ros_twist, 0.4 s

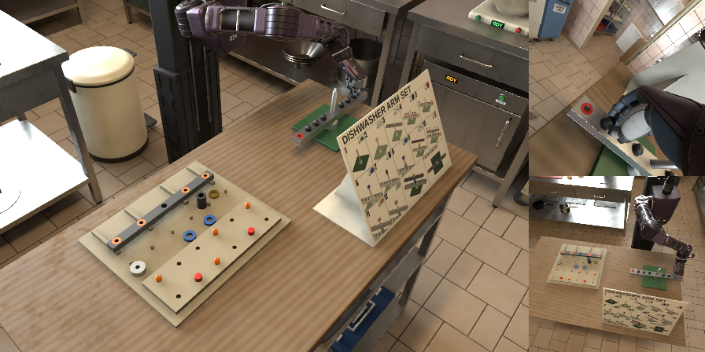R 537 59 79, 5 -7 -100, 99 -13 6, 9, tips 12 27 104, 20 51 105, 5 46 106, -9 36 47, -18 35 43. Base. Camera 938 -1228 913, -36 64 -68, 86 51 1

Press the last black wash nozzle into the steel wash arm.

twist: {linear: {x: -0.002, y: 0.002, z: -0.027}, angular: {x: -0.05, y: 0.00, z: 0.00}}
gripper: {position: 0.000}
thumb: {thumb_x: 0.003, thumb_y: 0.005, thumb_z: -0.002}
index: {index_x: 0.000, index_y: -0.002, index_z: -0.002}
middle: {middle_x: 0.000, middle_y: 0.000, middle_z: 0.000}
ring: {ring_x: 0.000, ring_y: 0.000, ring_z: 0.000}
little: {little_x: 0.000, little_y: 0.000, little_z: 0.000}
cmd_vel: {linear: {x: 0.000, y: 0.000}, angular: {z: 0.000}}
